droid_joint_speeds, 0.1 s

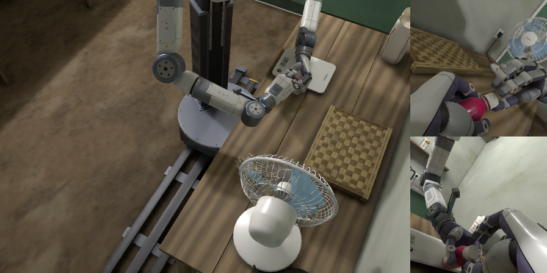R joints 34 22 -59 73 -45 69 82, 408 55 107, -32 73 -60, -15 59 79, 36, tips 15 21 125, 23 72 126, 6 72 125, -10 40 66, -21 39 59. L joints -15 38 -35 107 28 8 70, 395 75 69, 22 -94 -27, -97 -21 -8, 16, tips 15 -31 125, 21 -62 126, 4 -62 126, -12 -66 121, -28 -65 109. Torso joints 782. Base. Camera 1139 -620 1199, -50 23 -84, 43 90 0

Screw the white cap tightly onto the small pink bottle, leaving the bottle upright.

[-0.01, -0.02, -0.01, -0.04, -0.01, 0.00, -0.03, 0.62, 0.000, 0.000, 0.000, 0.000, 0.000, 0.000, 0.000, 0.000, 0.000, 0.000, 0.000, 0.000, 0.000, 0.000, 0.000, 0.01, 0.00, 0.00, 0.00, 0.00, 0.00, 0.00, 0.85, 0.000, 0.000, 0.000, 0.000, 0.000, 0.000, 0.000, 0.000, 0.000, 0.000, 0.000, 0.000, 0.000, 0.000, 0.000, 0.000, 0.000, 0.000, 0.00]
